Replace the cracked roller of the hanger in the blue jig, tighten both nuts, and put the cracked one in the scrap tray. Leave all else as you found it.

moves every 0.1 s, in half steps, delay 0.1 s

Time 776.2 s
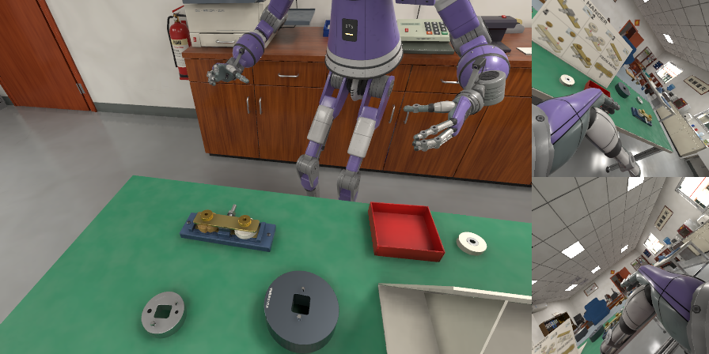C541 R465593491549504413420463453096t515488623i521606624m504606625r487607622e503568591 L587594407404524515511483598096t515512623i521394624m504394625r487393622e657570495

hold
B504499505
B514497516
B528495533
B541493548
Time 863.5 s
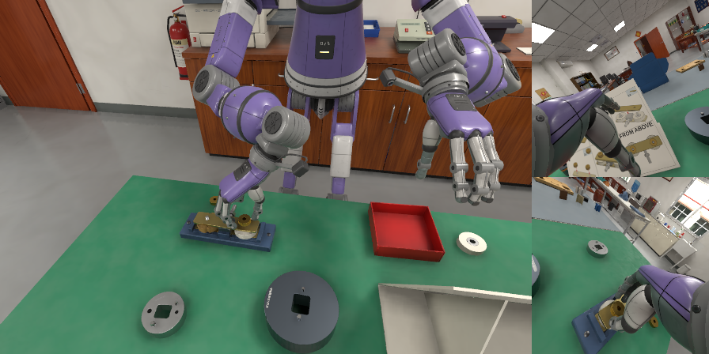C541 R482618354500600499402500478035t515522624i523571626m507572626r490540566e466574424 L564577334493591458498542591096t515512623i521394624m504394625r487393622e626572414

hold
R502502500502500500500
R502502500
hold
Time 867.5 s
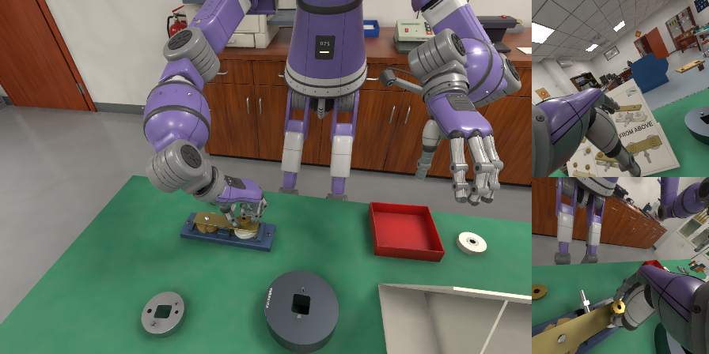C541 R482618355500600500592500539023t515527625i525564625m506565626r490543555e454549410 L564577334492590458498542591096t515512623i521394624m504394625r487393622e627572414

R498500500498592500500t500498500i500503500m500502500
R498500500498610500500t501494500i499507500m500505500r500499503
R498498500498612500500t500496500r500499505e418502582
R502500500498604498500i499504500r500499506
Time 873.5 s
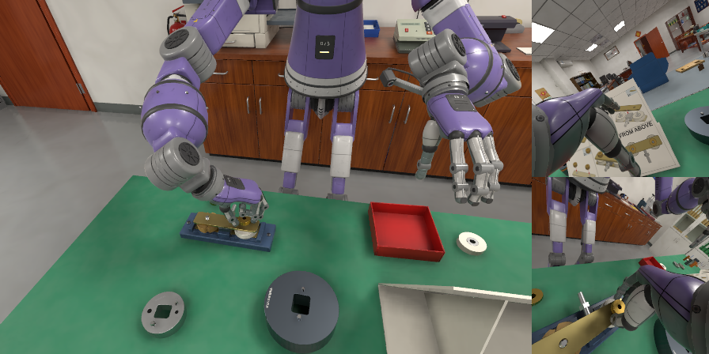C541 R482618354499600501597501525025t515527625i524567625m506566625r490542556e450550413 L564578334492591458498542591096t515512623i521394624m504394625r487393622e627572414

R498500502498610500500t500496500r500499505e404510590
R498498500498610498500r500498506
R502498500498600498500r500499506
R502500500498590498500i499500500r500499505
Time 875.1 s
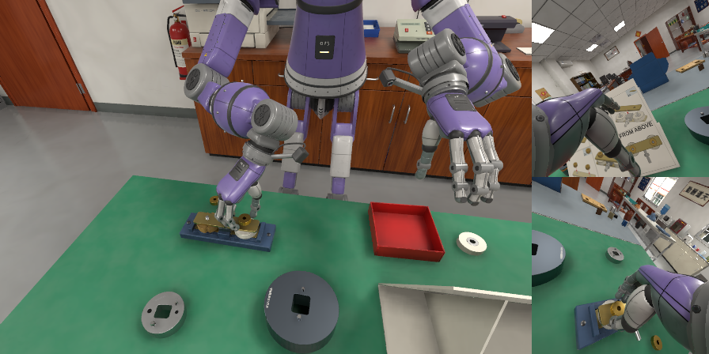C541 R482618354501600499409501460033t515523624i523571625m506571626r490540566e462576428 L564577334493590458498542591096t515512623i521394624m504394625r487393622e626572414

R502500502502548504500
hold
hold
hold
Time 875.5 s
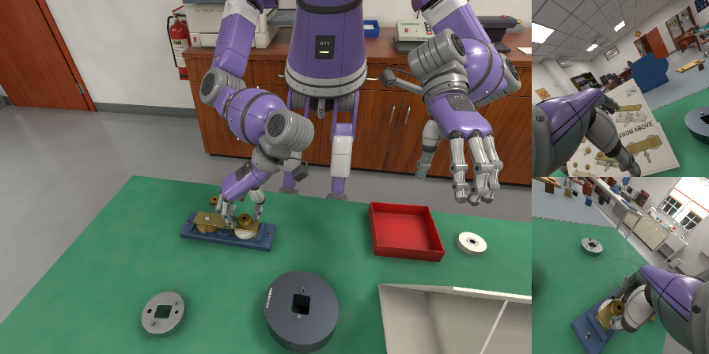C541 R482618355500600500402500480033t515523624i523571625m506571626r490540566e468575424 L564577334493590458498542591096t515512623i521394624m504394625r487393622e626572414

R502500500500498500500t500505500i500496500m500495500
R500500500500496500500
R500500500500494500500t500505500i500496500m500494500
Rt500500499i500496500m500494500
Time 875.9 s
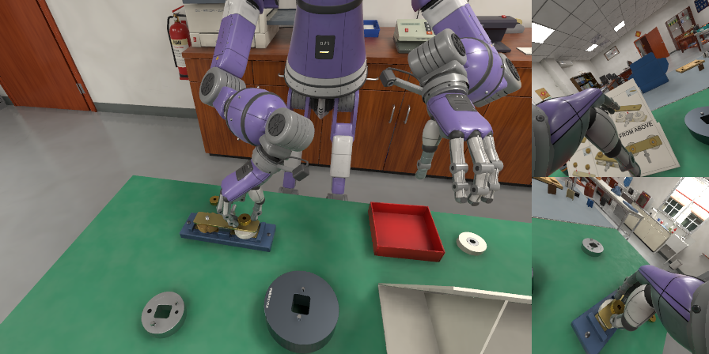C541 R482618355500600500403500477026t515526625i523567625m506566626r490540566e467575425 L564577334493590458498542591096t515512623i521394624m504394625r487393622e627572414

R500500500500496500500t500500499i500496501m500494500
R498500500502494500500i500496500m500497500
R500500500502490500500t500499500i500495500m500500499
R500500500500482500500t500501500i500498499m500498499
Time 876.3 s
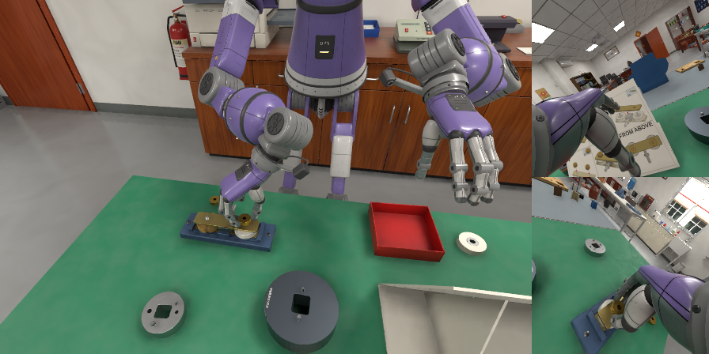C541 R482618355500600500404500473023t515525624i524563626m506563626r490540566e466575425 L564577334493590458498542591096t515512623i521394624m504394625r487393622e627572414

R500500500500446498500t501507499i500495499m500495498r500500499
R500500500500408498500t501512498i499493498m500492498r500500497e412488544
R500500502500386500500
R500500500500386500500t500512497i499493498m500494498r500500497
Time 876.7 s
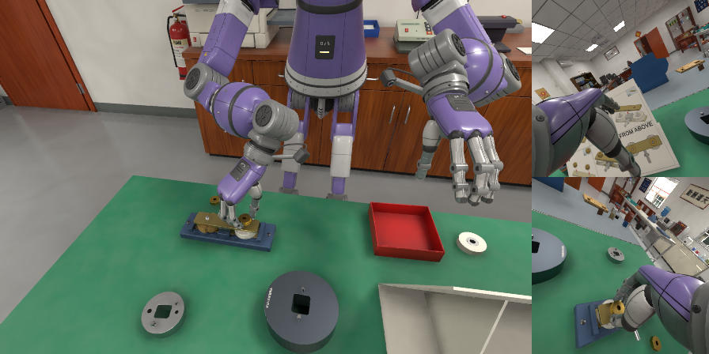C541 R482618354499600500433500426020t516527624i524562626m506561625r490540563e452573433 L564577334492590458498542591096t515512623i521394624m504394625r487393622e627572414

R502502502502384498500t500514496i499492497m500493497r500500497e408452544
R500502502502384498500t500515496i498491497
R500502502502386498500m499492496r500500497
R500502504502390498500i498490497e448434498
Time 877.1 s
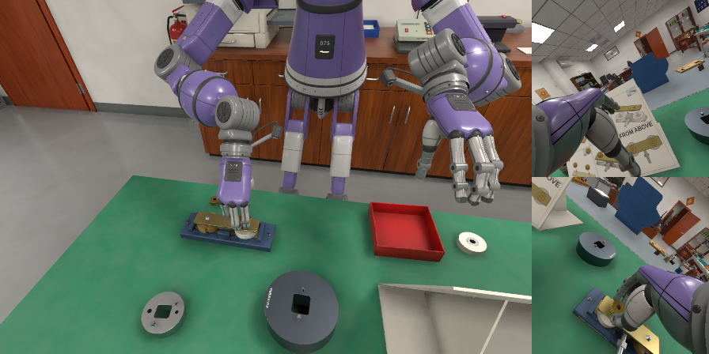C541 R482618354499600501511501401019t516528624i523563626m506561625r490540560e435562439 L564577334493590458498542591096t515512623i521394624m504394625r487393622e627572415

R500502504502400498500r500501497
R496502502502412498500
R496502502502418498500
R496502502502416498500t500514496r500501499
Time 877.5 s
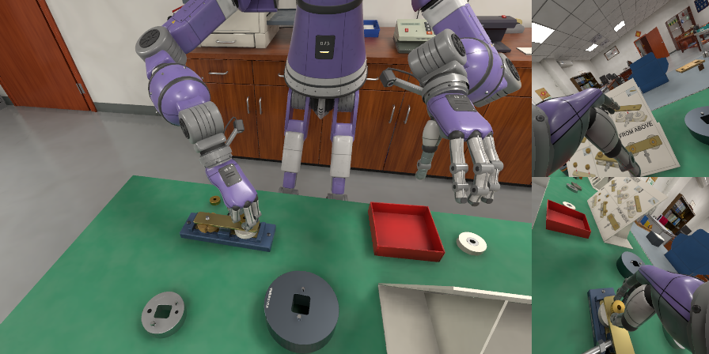C541 R482618354499600500570501429019t515528624i524563626m506561625r490541557e431553434 L564577334493591458498542591096t515512623i521394624m504394625r487393622e627572414

R496502502502412498500
R498502500502404498500
R498502500502396500500r500501499
R498502500502388500500
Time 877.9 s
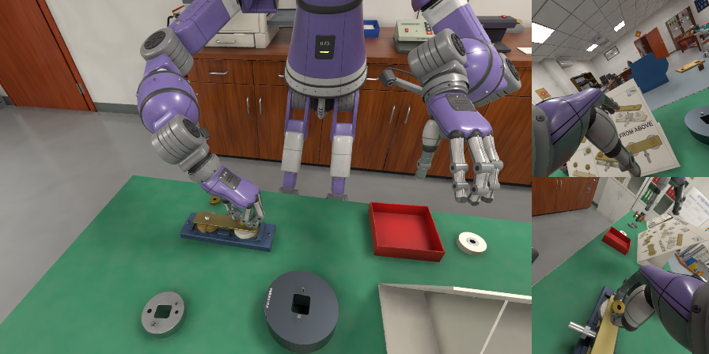C541 R482618354500600500599500489019t515528624i524563626m506561625r490542556e441553423 L564577334493590458498542591096t515512623i521394624m504394625r487393622e626572414

R498502500502384500500
R498498500502406500500
R500492502502452502500
R500490502
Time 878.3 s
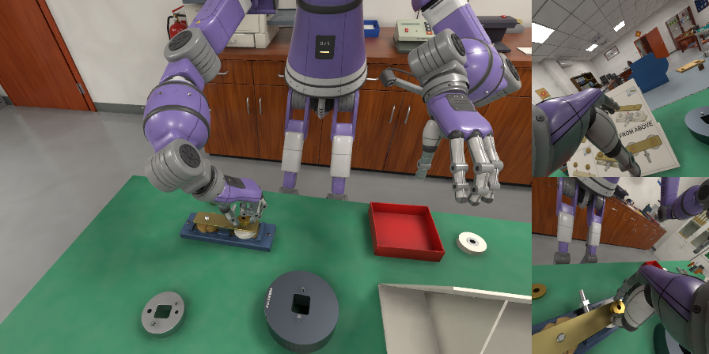C541 R482617354501600500587499549019t515528624i524563626m506561625r490543556e458549408 L564578334493591458498542591096t515512623i521394624m504394625r487393622e626572414

hold
R500496500
hold
hold
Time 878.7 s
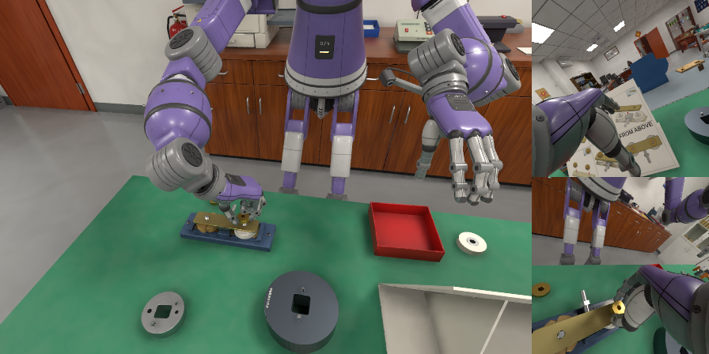C541 R482616355500600500587500550019t514527624i523562625m506561625r490543556e458549408 L564577334493590458498542591096t515512623i521394624m504394625r487393622e627572414

R502484506500510500500e468494514
R506472516500522500500
R512478534500542500500
R522496548500562500500
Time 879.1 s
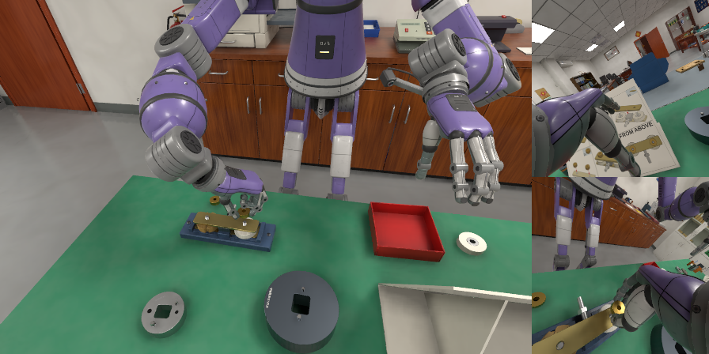C541 R484613358499600500594501535019t514527624i523562625m506561625r490543556e447549415 L564577334492590458498542591096t515512623i521394624m504394625r487393622e627572414

R526506558500576498500
R526508562500580498500e418510600
R526514562498580498500e432500592
R526522558498574498500
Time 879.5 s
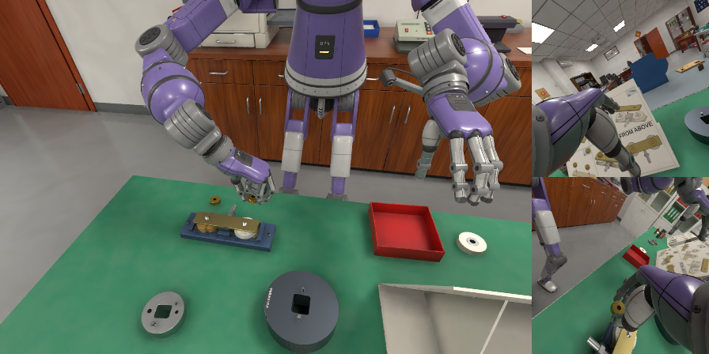C541 R489615370498600500598502480019t514527624i523562625m506561625r490543556e430551435 L564577334492590458498542591096t515512623i521394624m504394625r487393622e627572415

R520546540500550496500
R512570520500526496500
R504572506
R500554502
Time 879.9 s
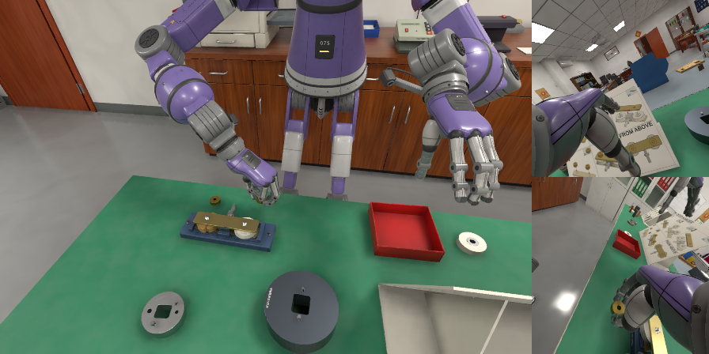C541 R492627376500600500590500457019t514527624i523562625m506561625r490543556e429556442 L564577334493591458498542591096t515512623i521394624m504394625r487393622e627572415

R500530500
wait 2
Rm500494498
Rt501512497i499493498m500495498
Rt500505499i500497499m500498499
Rt500499500i500501500m500500499
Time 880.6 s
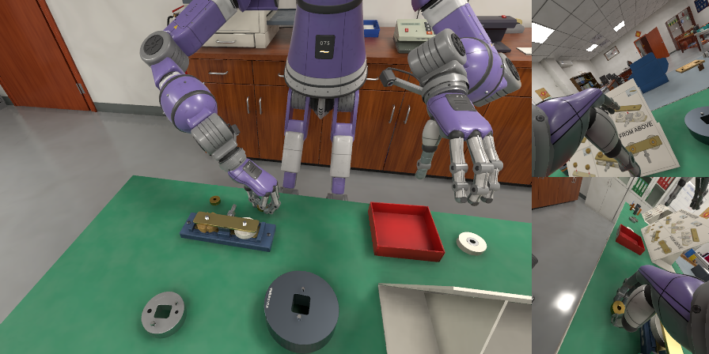C541 R492630376500600500590500457020t514526624i524562625m506561625r490543556e430558442 L564577334493590458498542591096t515512623i521394624m504394625r487393622e627572415

Rt500499500i500501500m500501500
Rt500498500i500502500m500502500
Rt500498500i500502500m500502500
Rt500495500i500506500m500506500r500500501
Rt501495500i500508500m500509500r500499505
Rt501498500i500509499r500497506
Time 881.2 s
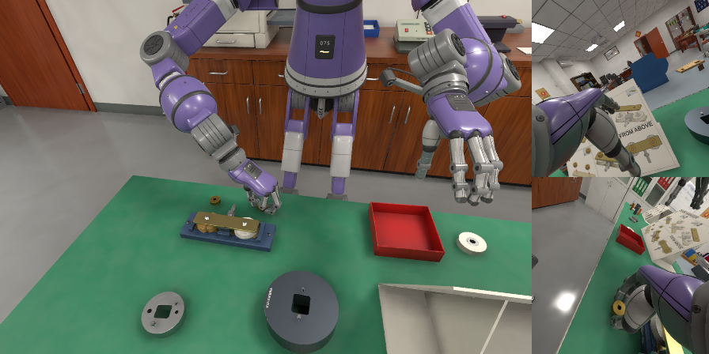C541 R492630376500600500590500457030t514522624i524567625m506566625r490543556e430558442 L564577334493590458498542591096t515512623i521394624m504394625r487393622e627572415

Ri500504500r500498507
Rr500499505
R500498500r500500504
Ri500499500
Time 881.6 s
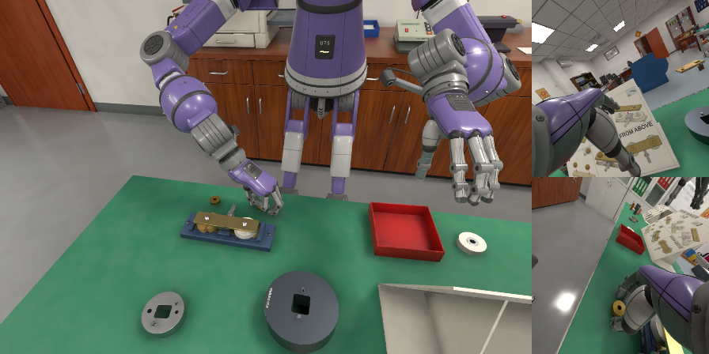C541 R492630376500600500590500457037t515521624i524573625m506572625r490540564e430558442 L564577334493590458498542591096t515512623i521394624m504394625r487393622e627572415

hold
R500496500
R500478500
R500458500
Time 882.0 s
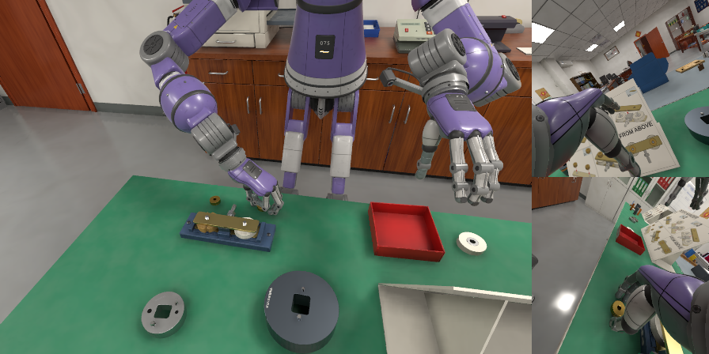C541 R492629376500600500590500457036t515521624i524573625m506572625r490540566e430557442 L564577334493590458498542591096t515512623i521394624m504394625r487393622e627572415

R500440500
R498434498
R492430492e482466496
R484434484
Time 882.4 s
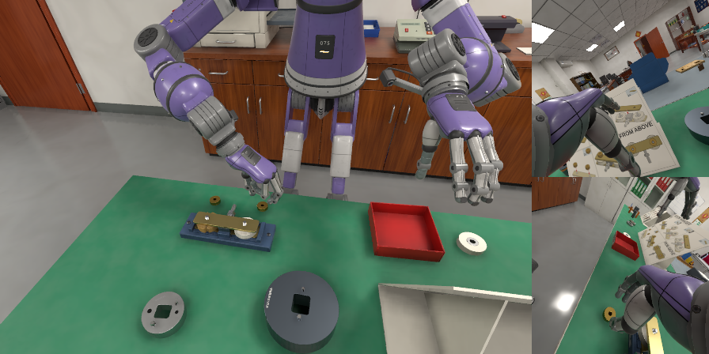C541 R491617375500600500590500457036t515521624i524572625m506572625r490540566e426551442 L564577334493590458498542591096t515512623i521394624m504394625r487393622e627572415

R472456472
R464476462
R474492472
R490498490
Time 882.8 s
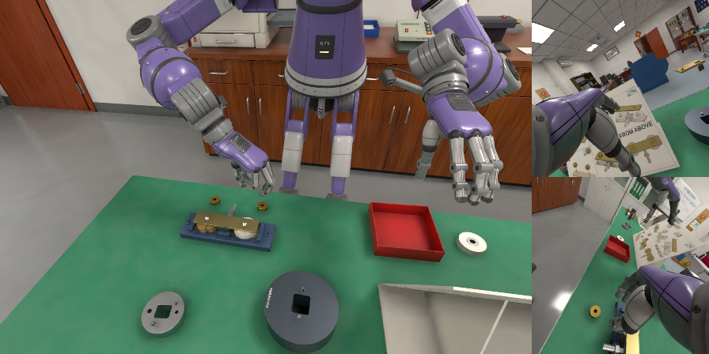C541 R485609369500600500590500457036t515521624i524572625m506572625r490540566e426548440 L564577334493590458498542591096t515512623i521394624m504394625r487393622e627572414

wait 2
R500500500
hold
Rt500497501i499504501m500497499
Rt500488502i497514502m499484489
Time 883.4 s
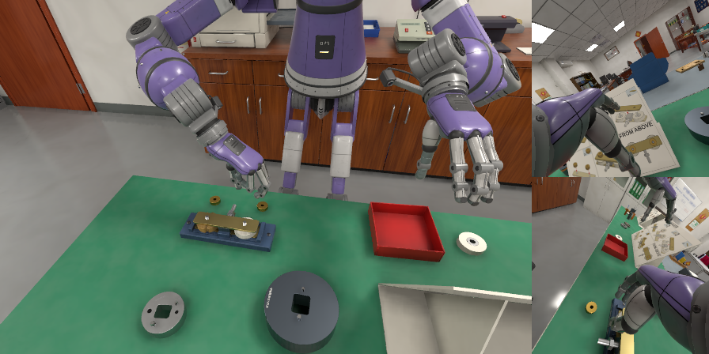C541 R485609369500600500590500457036t515521624i524573625m506572625r490540566e426548440 L564577334493590458498542591096t515512623i521394624m504394625r487393622e627572414

Rt500476501i495525500m499474471
Rt500472498i494527497m500478461
Rt500479497i494518497m501488467
Rm501497482
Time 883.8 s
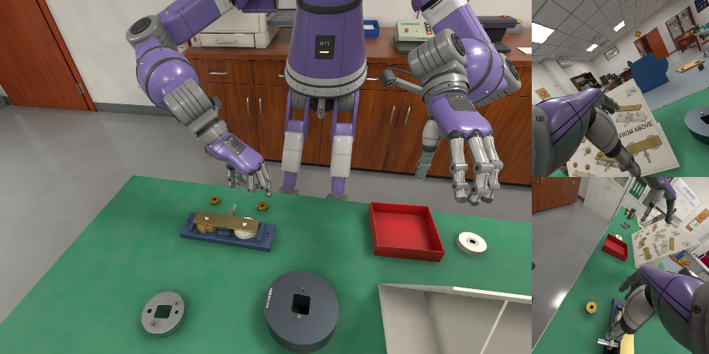C541 R485609369500600500590500457063t515495625i518601625m505545589r490540566e426548440 L564577334493590458498542591096t515512623i521394624m504394625r487393622e627572414

Rm501498493
Ri500501500m500500495
R500500500500502500500t501502501i500498501
R496502496500512500500t501507501i500492501
